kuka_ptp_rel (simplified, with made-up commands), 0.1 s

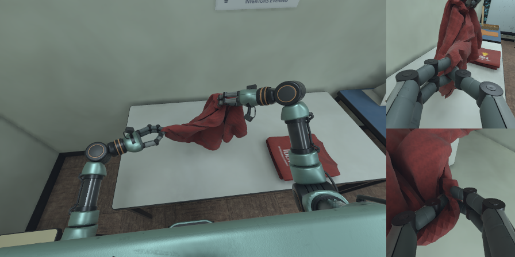R joints 15 24 116 62 -83 -67, 554 -169 442, 49 66 -58, -20 72 66, 2, tips 0 -10 146, 12 7 147, -12 11 148. L joints -4 13 105 89 -65 15, 490 86 356, 40 -90 -15, -91 -40 -1, 0, tips 0 3 146, 12 -7 147, -12 -5 147. Torso joints 888. Base. Head -6 54. Camera 126 -8 879, 58 -6 -81, -10 -100 0

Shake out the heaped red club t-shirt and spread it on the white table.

R: PTP_REL {A1 0.25, A2 0.25, A3 -0.75, A4 0.09, A5 -0.56, A6 -0.28}
R: GRIP(0.0)
L: PTP_REL {A1 0.83, A2 1.57, A3 0.97, A4 0.73, A5 0.24, A6 1.95}
